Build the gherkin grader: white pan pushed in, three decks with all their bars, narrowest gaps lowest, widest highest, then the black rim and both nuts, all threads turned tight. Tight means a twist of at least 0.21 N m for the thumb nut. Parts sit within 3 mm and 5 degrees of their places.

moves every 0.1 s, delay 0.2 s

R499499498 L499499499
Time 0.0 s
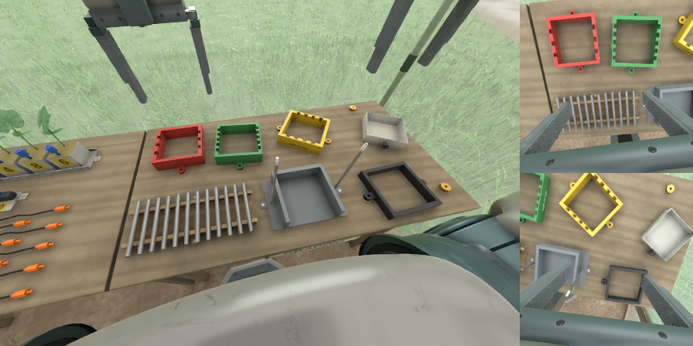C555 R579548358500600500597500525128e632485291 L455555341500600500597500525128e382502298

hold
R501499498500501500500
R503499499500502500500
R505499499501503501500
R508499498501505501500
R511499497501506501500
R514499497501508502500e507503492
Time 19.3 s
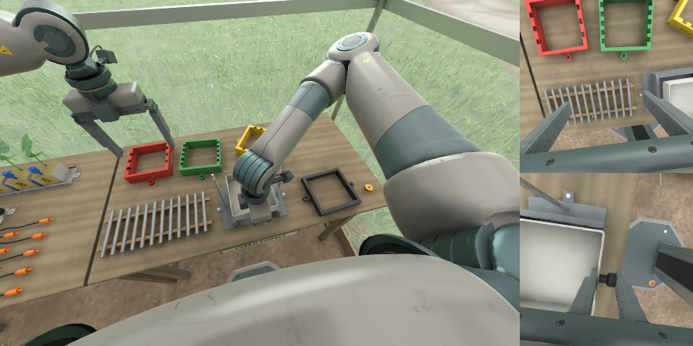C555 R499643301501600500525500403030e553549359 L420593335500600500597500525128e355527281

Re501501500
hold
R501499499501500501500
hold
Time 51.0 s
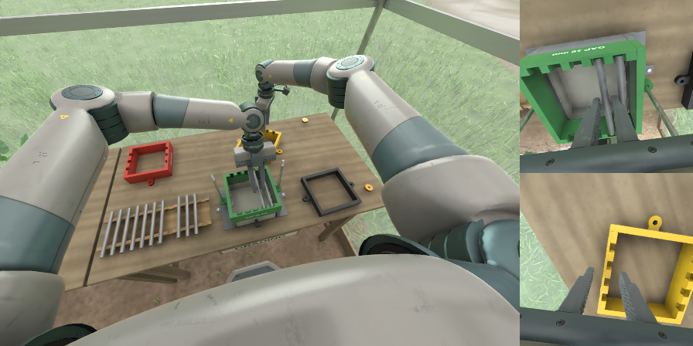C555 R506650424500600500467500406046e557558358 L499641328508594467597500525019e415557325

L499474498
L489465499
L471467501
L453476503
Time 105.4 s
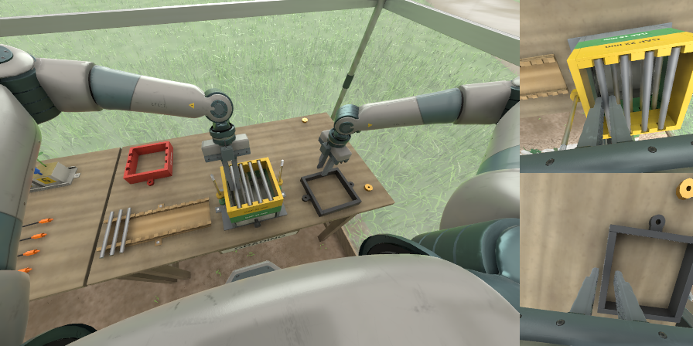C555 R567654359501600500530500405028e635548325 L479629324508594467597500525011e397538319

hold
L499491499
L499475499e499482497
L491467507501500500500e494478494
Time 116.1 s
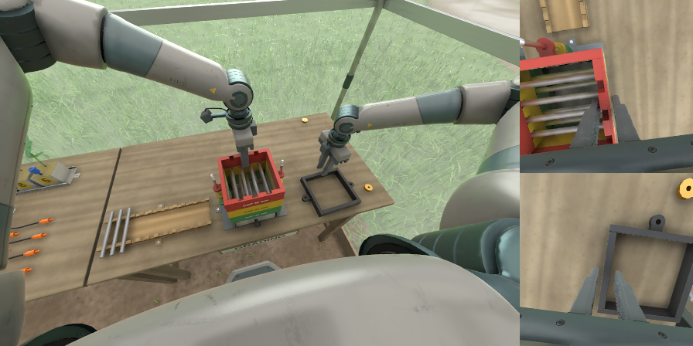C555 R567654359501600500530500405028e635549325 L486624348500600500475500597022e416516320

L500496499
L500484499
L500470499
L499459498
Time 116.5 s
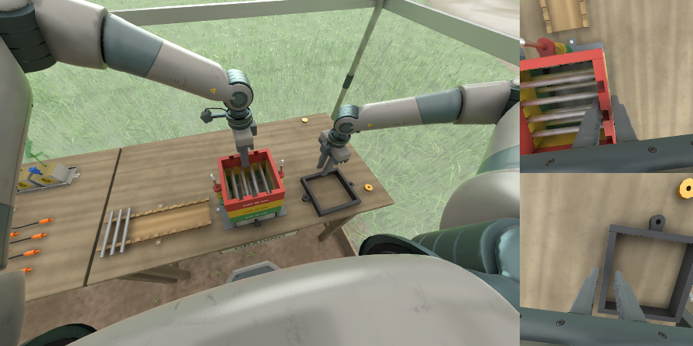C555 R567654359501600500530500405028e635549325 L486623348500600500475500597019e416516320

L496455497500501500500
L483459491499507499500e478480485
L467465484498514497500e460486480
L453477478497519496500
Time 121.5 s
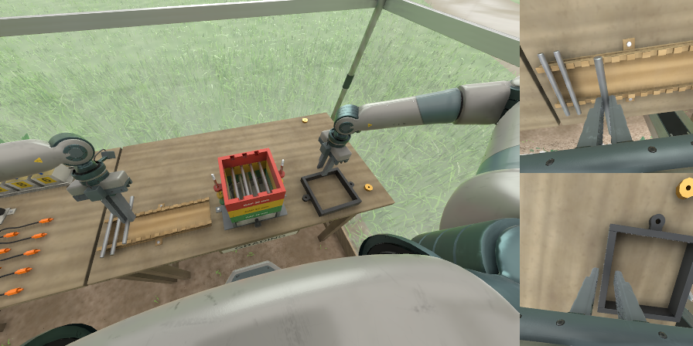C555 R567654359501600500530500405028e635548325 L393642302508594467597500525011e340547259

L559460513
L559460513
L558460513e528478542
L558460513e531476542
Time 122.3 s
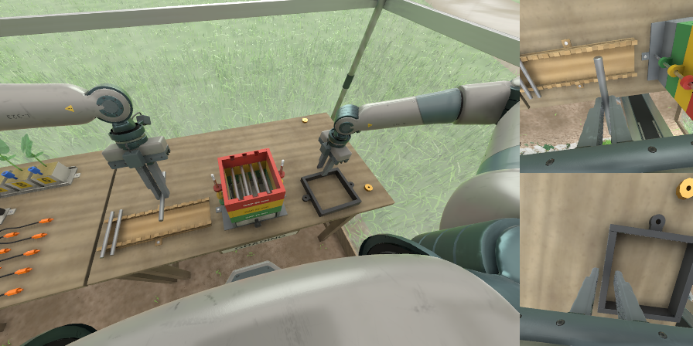C555 R567654359501600500530500405028e635549325 L430617311508594467597501525011e356533285

L559462513e544476536
L560465514e546478535
L562470514e550482535
L565478515e554487536
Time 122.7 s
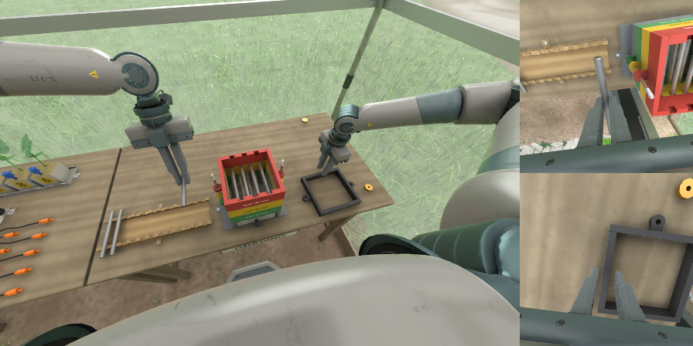C555 R567654359501600500530500405028e635549325 L449604316508594467597501525011e369524297

L567487515e557493536
L567497515e559499535
L567506515e559505533
L567514515501500499500e560510531
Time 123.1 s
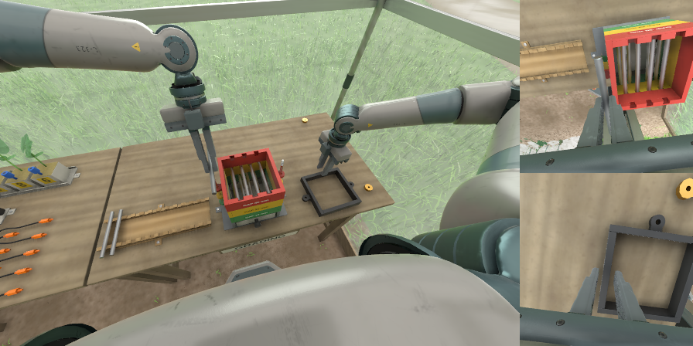C555 R567654359501600500530500405028e635549325 L472598322508594466597501525011e390519311

L566519515e562515529
L562522515e559517525
L554524513
L535525508
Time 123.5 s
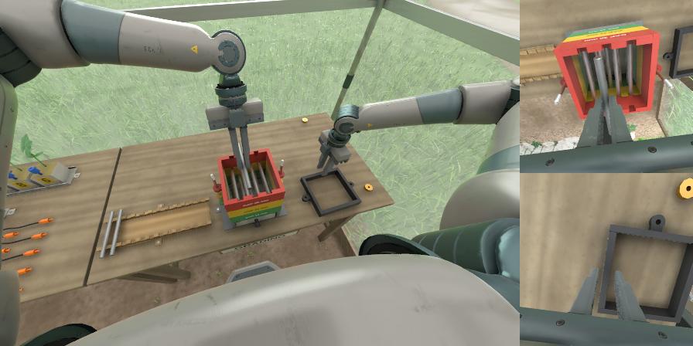C555 R567654359501600500530500405028e635548325 L491602327508594466597501525011e405521319

L515524503
L502525499
L498524499
L498518498
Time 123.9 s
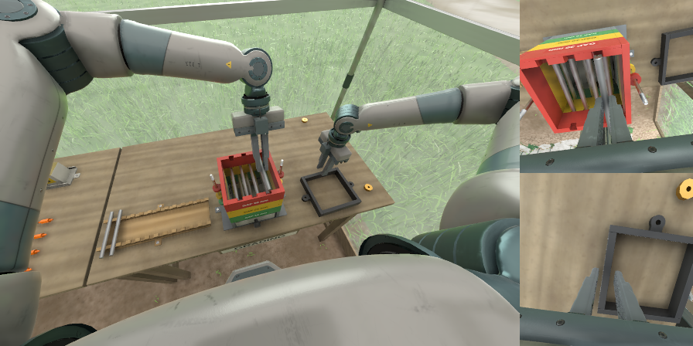C555 R567654359500600500530500405028e634548325 L502610329508594467597500525011e418526324

hold
hold
hold
hold
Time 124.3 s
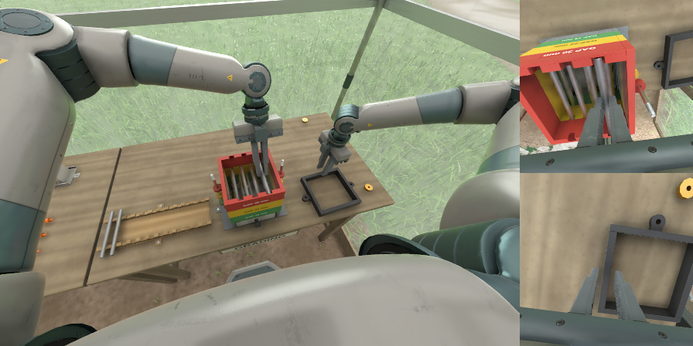C555 R567654359501600500530500405028e635548325 L502616329509594467597500525011e418531325

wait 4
L498499499
hold
hold
L499500499500500500510
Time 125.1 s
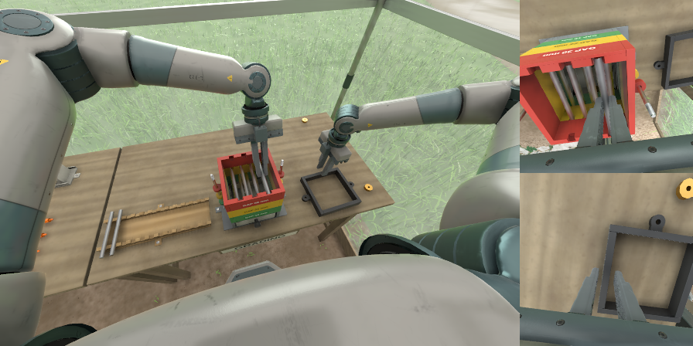C555 R567654359501600500530500405028e635548325 L502616329509594467597500525011e418531325

L499500499500500500508
hold
hold
L500490498
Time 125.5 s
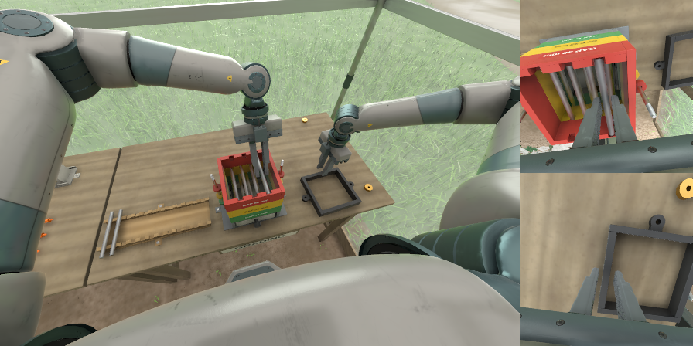C555 R567654359501600500530500405028e635548325 L502616330509594467597500525019e418531325

L500474498
L488466498e490479493
L468471499e473482489
L448482499e455488484
L435492498e446496481
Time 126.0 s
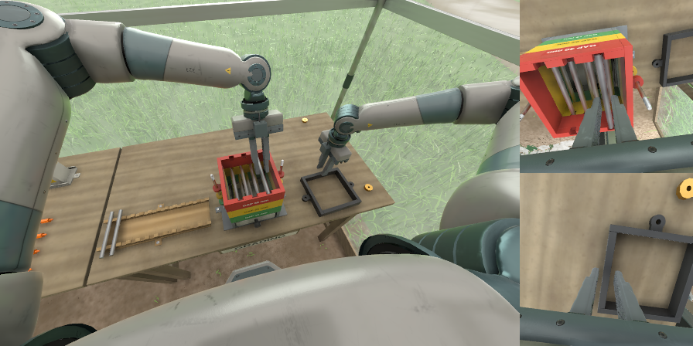C555 R567654359500600500530500405028e635548325 L500609329509594467597500525019e414526323

L428499498e442501478
L427502498e443504476
L428504497e445506474
L428507495e447508472
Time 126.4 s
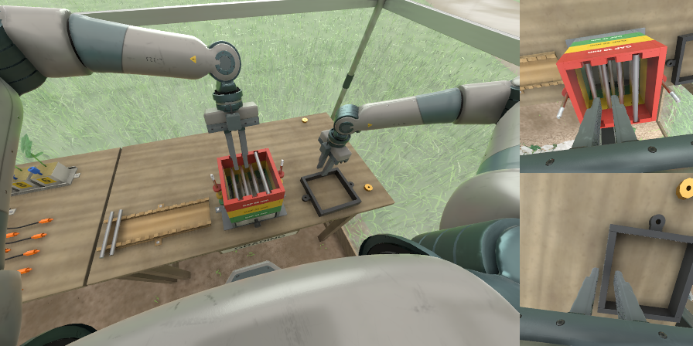C555 R567654359501600500530500405028e635548325 L483607330509594467597499525019e401524318

L428510492e447510469
L429514488e449512467
L431519484e452514466
L433523481e452516463
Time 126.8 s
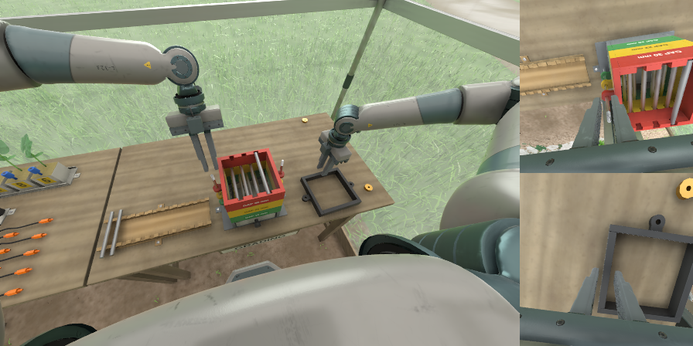C555 R567654359500600500530500405028e635549325 L460609329509594467597499525019e382526309

L435526478e456518463
L437528476e458518461
L438530475e461519460
L439531474e463518458
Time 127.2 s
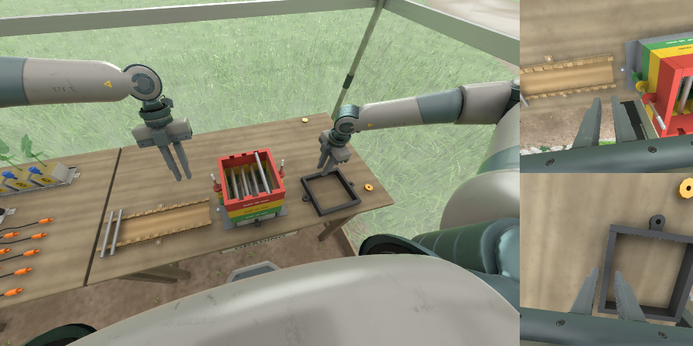C555 R567654359500600500530500405028e635549325 L436617323509594467597499525019e363532293

L439531473
L440531474
L440531474
L440531474e473518455
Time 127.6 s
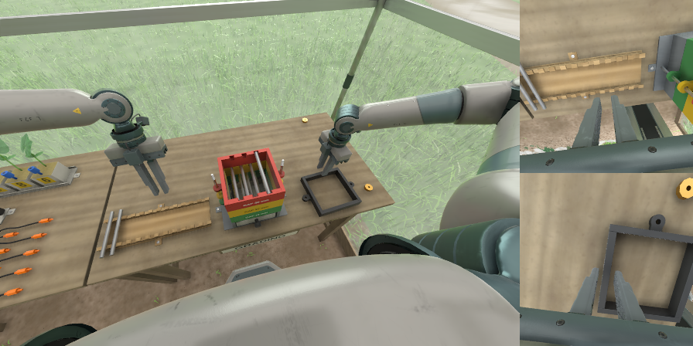C555 R567653359501600500530500405028e635548325 L417627315509594467597499525019e351538279

L439532473e477516457
L439531473
L439532473
L440532474
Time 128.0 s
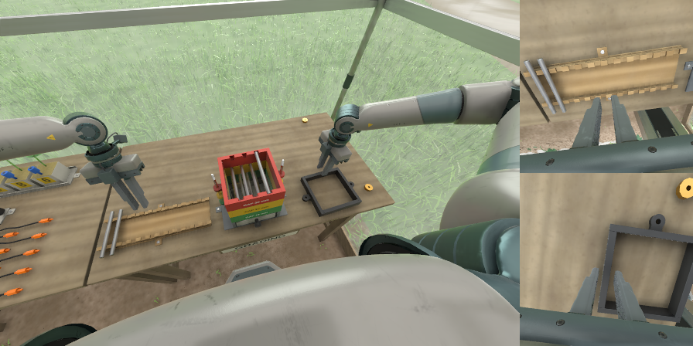C555 R567653359501600500530500405028e635549325 L400636309509594467597499525019e344543268

L442532475
L446532476
L458530482e494510481
L477527490
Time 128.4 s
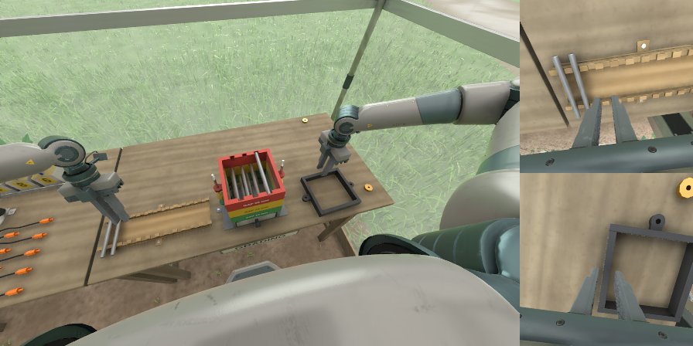C555 R567654359501600500530500405028e635549325 L379648300509594467597499525019e338550251

L492525496
L500525499
L501521500
L501514500
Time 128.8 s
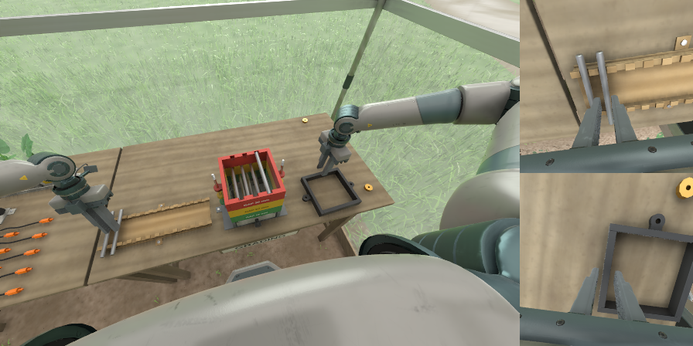C555 R567654359501600500530500405028e636549325 L371657296509594467597499525019e338552250

hold
hold
hold
L500499499
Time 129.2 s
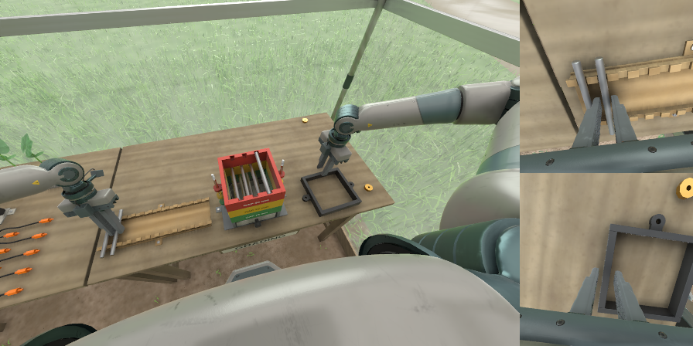C555 R567654359501600500530500405028e636549325 L371661296509594467597500525019e338554251

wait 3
L501499499
hold
hold
L501499499500500500481
hold
hold
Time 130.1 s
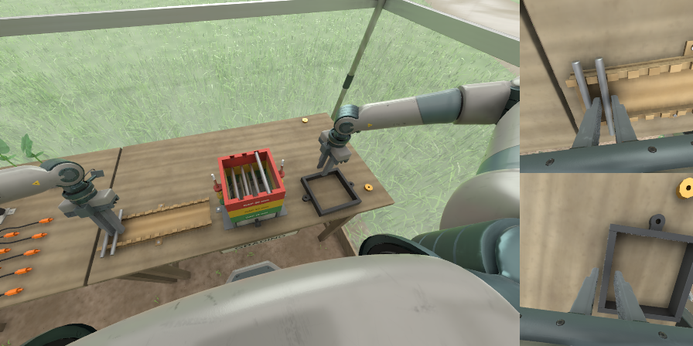C555 R567654359501600500530500405028e635549325 L371661296509594467597500525019e338554251

hold
L501490499
L501475499
L510462502
L525455506e502482506
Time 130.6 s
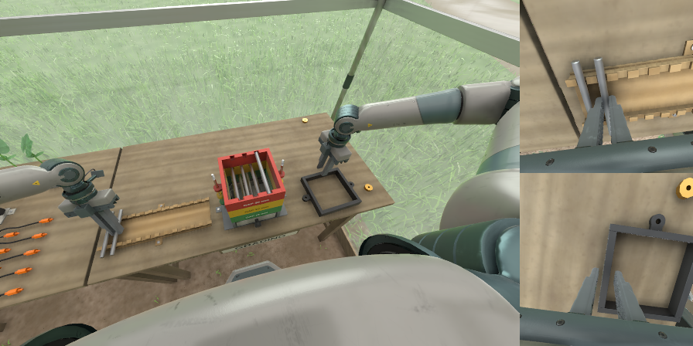C555 R567654359501600500530500405028e635549325 L371661296509594467597500525011e338554251

L542454510e506482519
L554456513e509481529
L560458514e512482535
L563459515e516481541
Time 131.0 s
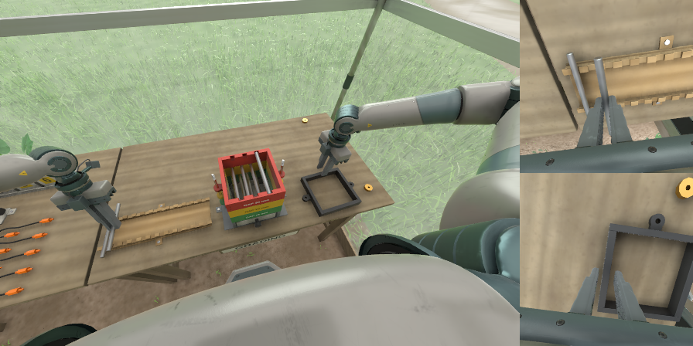C555 R567654359501600500530500405028e636549326 L378649298509594467597500525011e338549251

L563461515e519481544
L563461514
L564460514
L564460514
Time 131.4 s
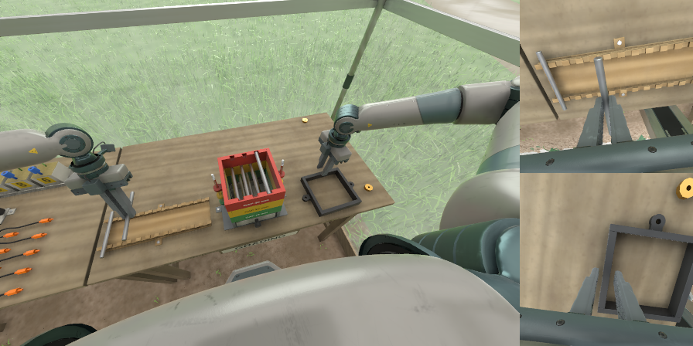C555 R567654359501600500530500405028e635549325 L397635303508594467597500525011e342542262

L564460515e531477547
L563461515e535474547
L563461514
L563460514
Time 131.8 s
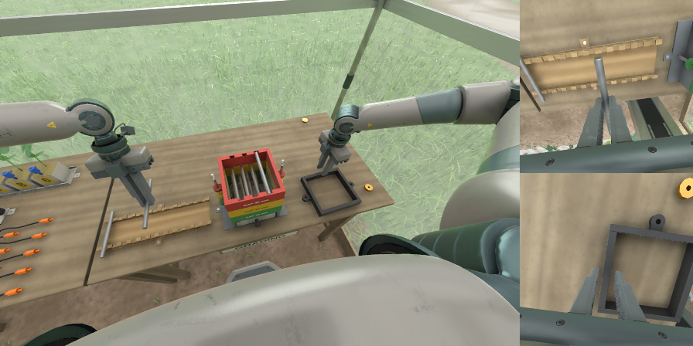C555 R567654359501600500530500405028e635549325 L417623308508594467597500525011e350536277

L563460514
L563461514e546475541
L564463515e549476540
L566467515e552478539
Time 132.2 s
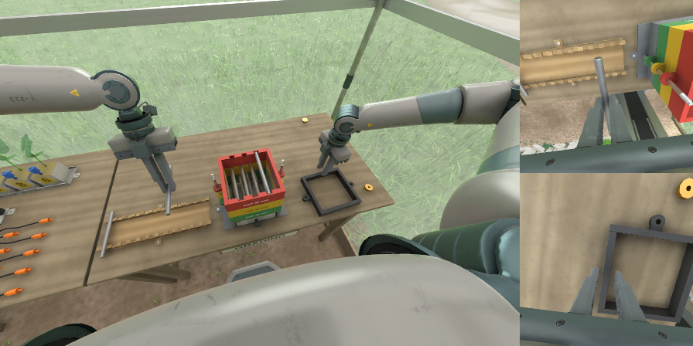C555 R567654359501600500530500405028e635548325 L440609314508594467597501525011e366525294

L568475516e556484539
L570485516e559491539
L571497517e562499539
L571509516e562507537
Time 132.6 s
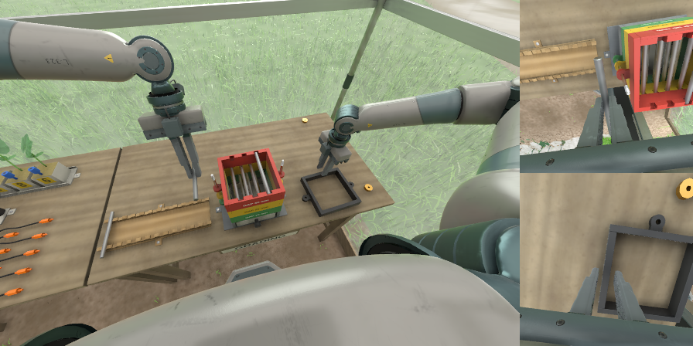C555 R567654359501600500530500405028e635549325 L461599320508594467597501525011e383519307

L567520515e560514534
L562527514e557518530
L547529511
L525528505
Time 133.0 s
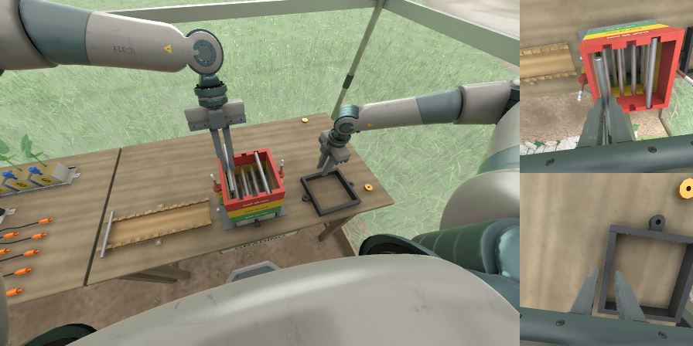C555 R567654359501600500530500405028e635548325 L483602325508594466597501525011e403521318

L507526501
L498526499
L497522498
L499514499
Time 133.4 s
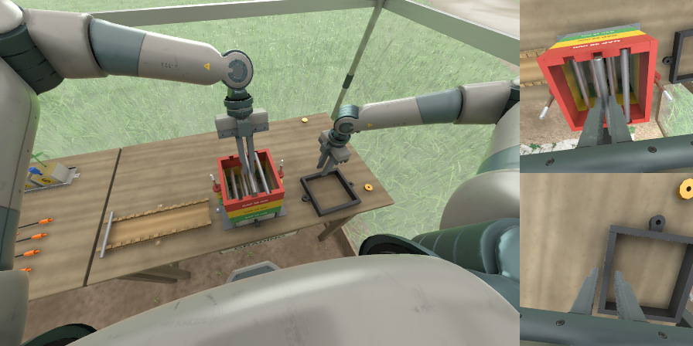C555 R567654359500600500530500405028e634548325 L492610327508594467597500525011e408526321

hold
hold
hold
hold
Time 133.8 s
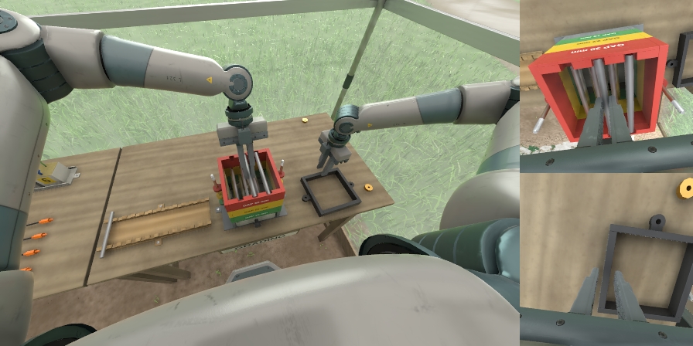C555 R567654359501600500530500405028e635549325 L492616327509594467597500525011e409529322

hold
hold
hold
L498499498
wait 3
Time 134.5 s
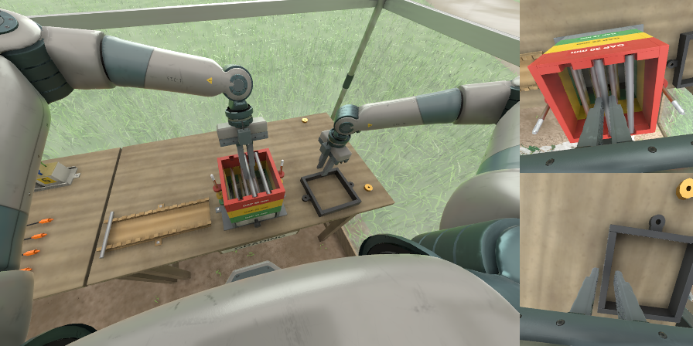C555 R567654359501600500530500405028e635549325 L492616327509594467597500525011e408529322

L499499499500500500510
L499499499500500500508
hold
hold
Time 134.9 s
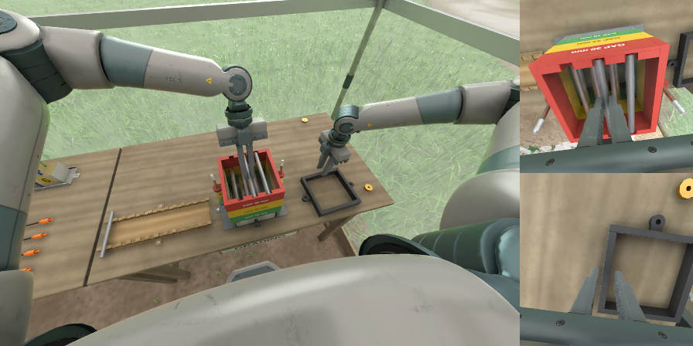C555 R567654359501600500530500405028e635549325 L491616327509594467597500525021e408529322

L499497498
L499483498
L496469499
L480465502e483480489
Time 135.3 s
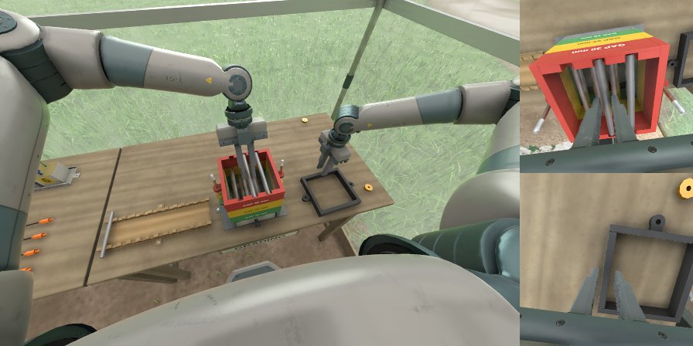C555 R567654359501600500530500405028e635549325 L491616327509594467597500525019e408529322

L460471505e469484484
L443482506e456490479
L433491505500500500500
L429499502
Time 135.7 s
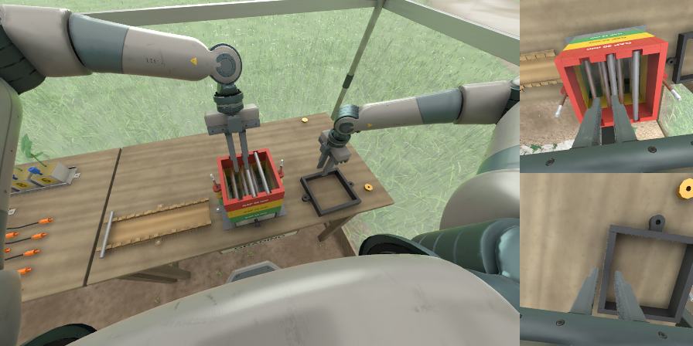C555 R567654359500600500530500405028e634548325 L484606329509594467597500525019e403524319

L429505498
L431512492e448511470
L433517486e450512468
L434522482e453514467
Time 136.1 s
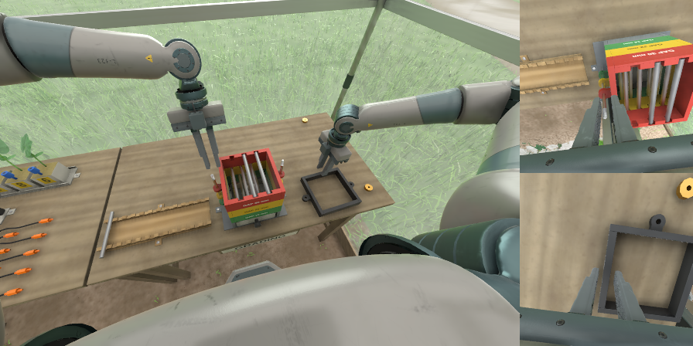C555 R567654359501600500530500405028e635548325 L462606329509594467597499525019e386524310

L436525478e454517465
L437527476e456518463
L438528475e458518461
L438529475e461518460
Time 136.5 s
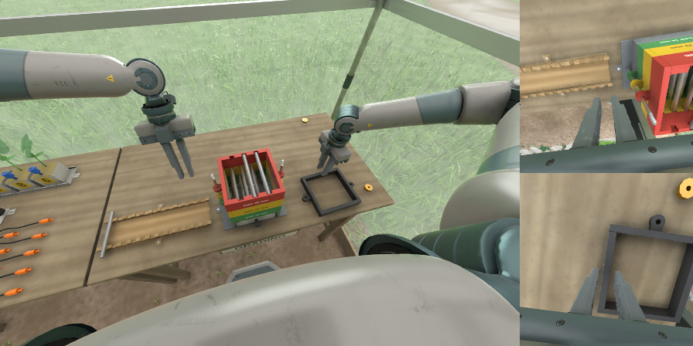C555 R567654359500600500530500405028e635549325 L442613324509594467597499525019e370528300

L439529475e463517458
L439529475
L439529475
L439529475
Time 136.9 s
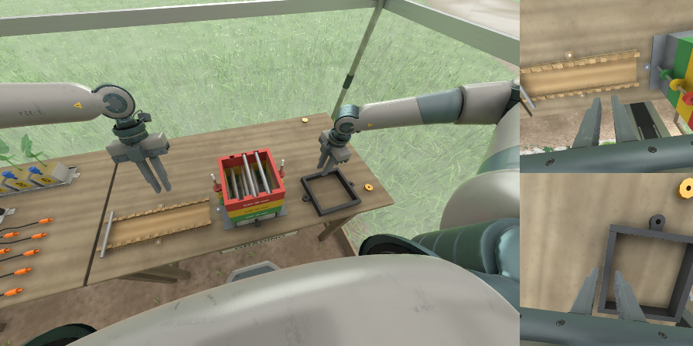C555 R567653359501600500530500405028e635548325 L420624316509594467597499525019e354535283

L439529475e473517455
L439529475e477514457
L439529475
L439529475
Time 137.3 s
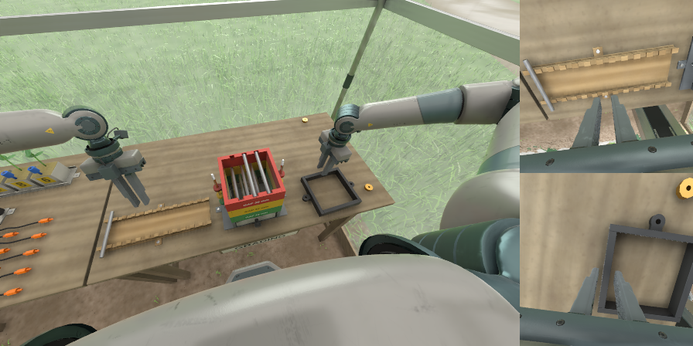C555 R567653359501600500530500405028e636548325 L403632310509594467597499525019e346540271

L439529475
L439529476
L440529476
L443529477e492510470
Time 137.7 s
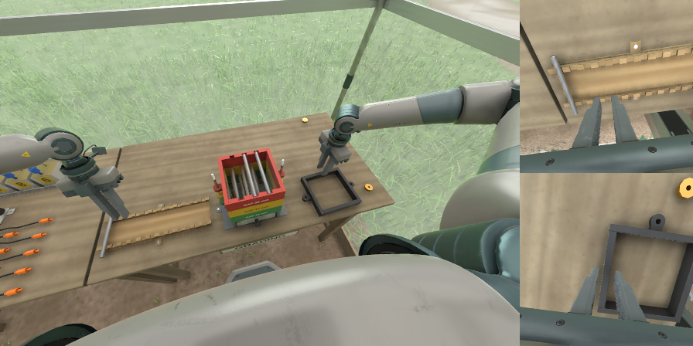C555 R567653359501600500530500405028e636548325 L381643301509594467597499525019e339546253

L449530479
L467528486
L485526493
L497525498
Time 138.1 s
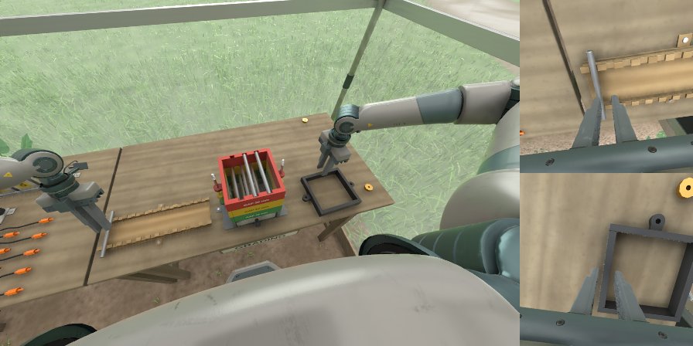C555 R567653359501600500530500405028e636549325 L364653295509594467597499525019e336550245

L501524500
L502517500
hold
L500503499
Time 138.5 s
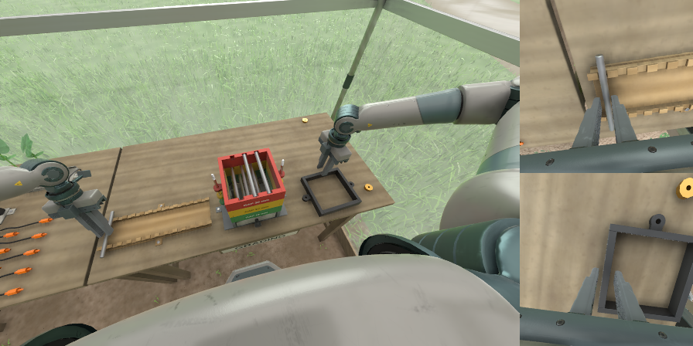C555 R567654359501600500530500405028e635549325 L363660294509594467597500525019e337552246

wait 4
L501499499
L502499499
L503499499
hold
